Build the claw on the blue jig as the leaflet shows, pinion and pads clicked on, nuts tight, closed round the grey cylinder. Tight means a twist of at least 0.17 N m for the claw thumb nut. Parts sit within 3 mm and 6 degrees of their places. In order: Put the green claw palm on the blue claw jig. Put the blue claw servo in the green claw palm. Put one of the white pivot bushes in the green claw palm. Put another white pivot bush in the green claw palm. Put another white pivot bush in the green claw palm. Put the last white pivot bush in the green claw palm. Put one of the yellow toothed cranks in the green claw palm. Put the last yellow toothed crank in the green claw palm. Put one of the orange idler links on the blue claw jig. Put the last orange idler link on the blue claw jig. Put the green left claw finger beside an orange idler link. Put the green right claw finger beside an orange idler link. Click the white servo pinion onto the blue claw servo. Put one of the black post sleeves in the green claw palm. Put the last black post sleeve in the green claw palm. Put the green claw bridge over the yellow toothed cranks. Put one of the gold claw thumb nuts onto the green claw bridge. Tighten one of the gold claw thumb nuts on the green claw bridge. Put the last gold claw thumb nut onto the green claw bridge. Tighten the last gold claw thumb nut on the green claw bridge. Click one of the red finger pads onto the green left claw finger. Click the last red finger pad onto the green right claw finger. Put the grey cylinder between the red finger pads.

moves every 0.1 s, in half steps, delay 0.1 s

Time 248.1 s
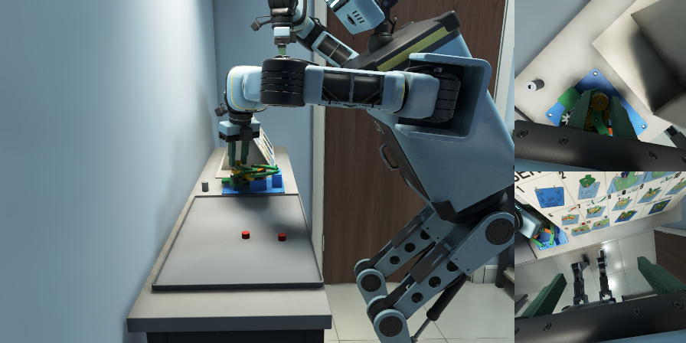C515 R519507591500600499503501600110e549477658 L484573549493599515587499549023e514509468

L501502501500600500500
L501500501500602500500
L501500501500602500495e496514516
L501500501500602500500
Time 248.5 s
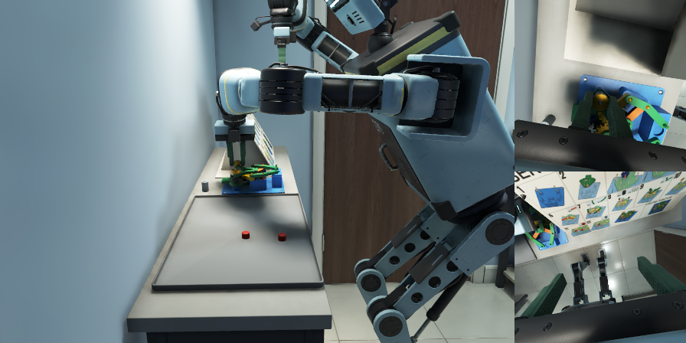C515 R518507591500600499503501600110e549477658 L484573549506598517597499476023e513513470

L501500501500604500500
L500500500501606501500e496510531
L500500500501604501500
L500500500500584500510
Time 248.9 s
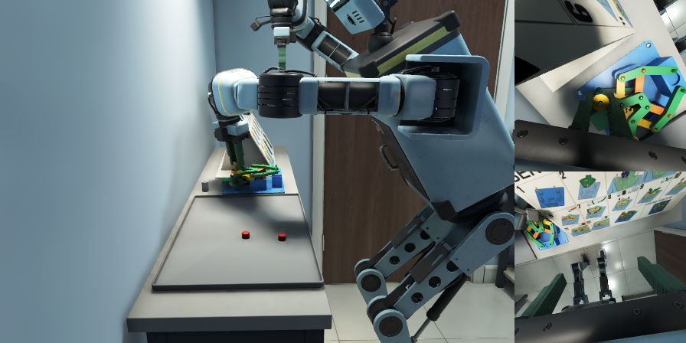C515 R519507591500600499503501600110e549477658 L484573549516598508551499414022e513516476

L499500501500508500508e501496501
L500500503501432501500e502492474
L500500500501400501500
L500500497500396500500e504488466
